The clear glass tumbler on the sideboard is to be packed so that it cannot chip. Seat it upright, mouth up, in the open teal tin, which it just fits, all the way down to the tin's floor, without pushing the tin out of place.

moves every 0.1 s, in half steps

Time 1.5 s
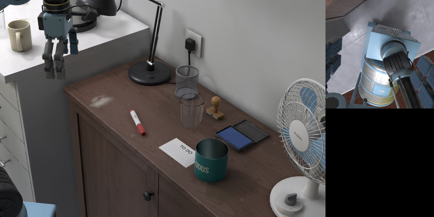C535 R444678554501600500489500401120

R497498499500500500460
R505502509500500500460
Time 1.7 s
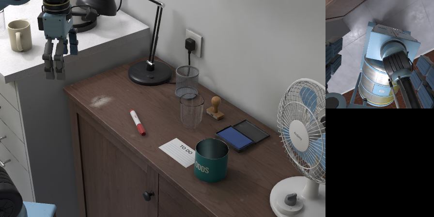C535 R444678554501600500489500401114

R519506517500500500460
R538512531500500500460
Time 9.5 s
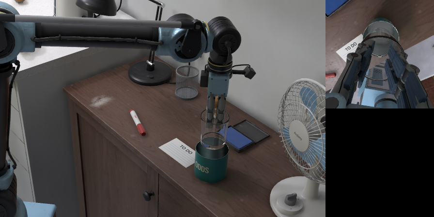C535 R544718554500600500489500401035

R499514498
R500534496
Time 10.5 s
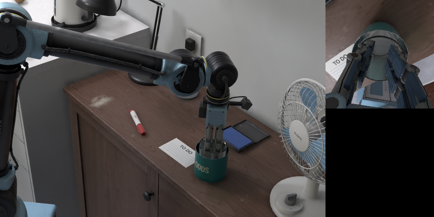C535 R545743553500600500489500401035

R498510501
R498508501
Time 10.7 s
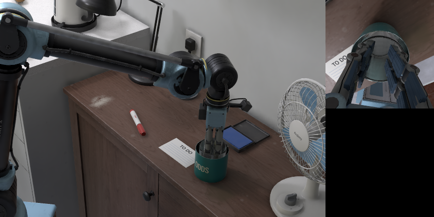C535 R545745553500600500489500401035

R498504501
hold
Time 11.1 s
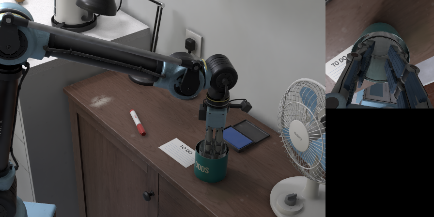C535 R545745553500600500489500401035

R497500499500500500490
R497500499500500500490
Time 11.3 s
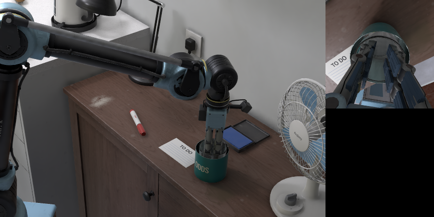C535 R545745553500600500489500401027

R498498501500500500487
R498496501
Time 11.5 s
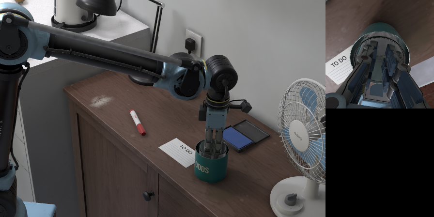C535 R545745553500600500489500401014

hold
R498490501
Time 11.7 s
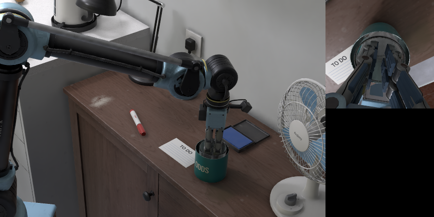C535 R545745553500600500489500401015

R498480501
R497462499
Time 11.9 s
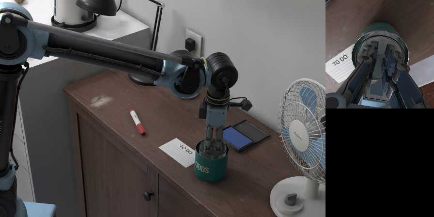C535 R545743553500600500489500401015

R497444499
R497426499502500499540
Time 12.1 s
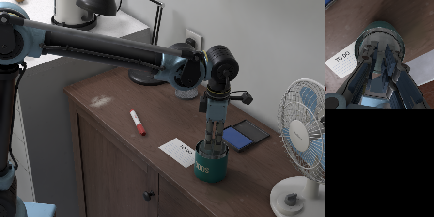C535 R545736553500600500489500401015

R498412501502500499540
R498408501499500498540
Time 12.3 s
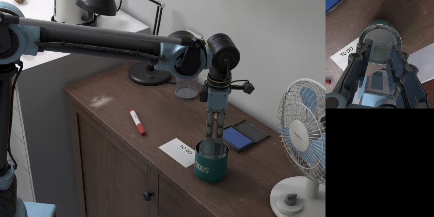C535 R545729553500600501489501401034

R498416501499500498540
R497432502500500500540
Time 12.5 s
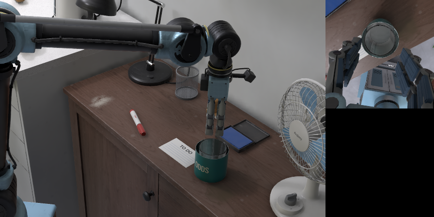C535 R545719553500600500489500401080

R497450499500500500540
R498470501500500500529
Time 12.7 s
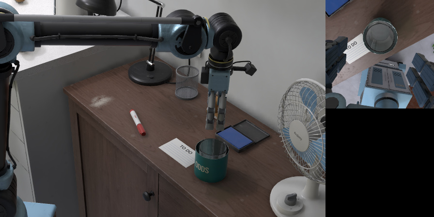C535 R545714553500600500489500401113

hold
R498496501
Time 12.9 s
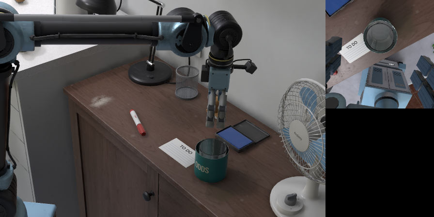C535 R545714553500600500489500401120

hold
hold
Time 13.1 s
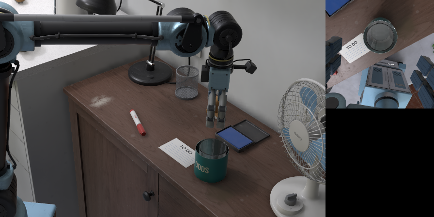C535 R545714553500600500489500401120

hold
hold
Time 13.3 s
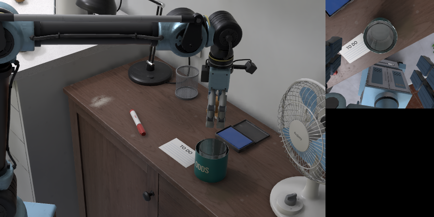C535 R545714553500600500489500401120

hold
hold
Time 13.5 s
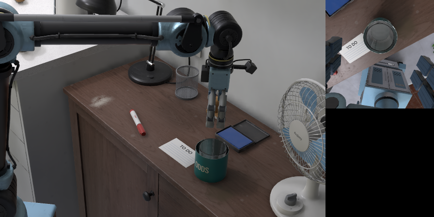C535 R545714553500600500489500401120

hold
hold
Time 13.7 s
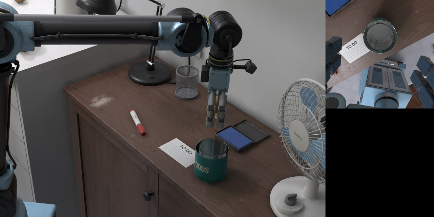C535 R545714553500600500489500401120

hold
hold
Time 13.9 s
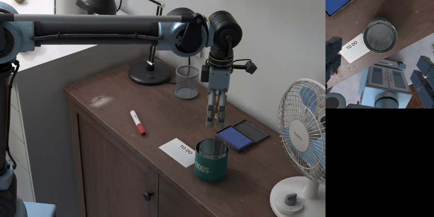C535 R545714553500600500489500401120

hold
hold
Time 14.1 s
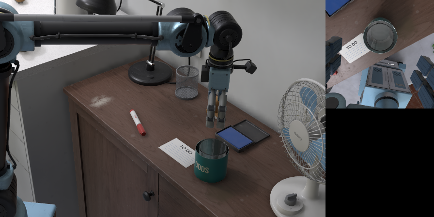C535 R545714553500600500489500401120

hold
hold
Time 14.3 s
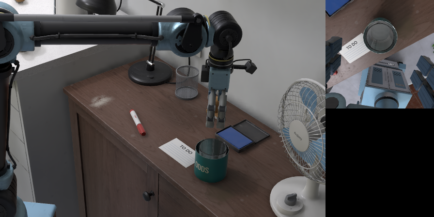C535 R545714553500600500489500401120

done
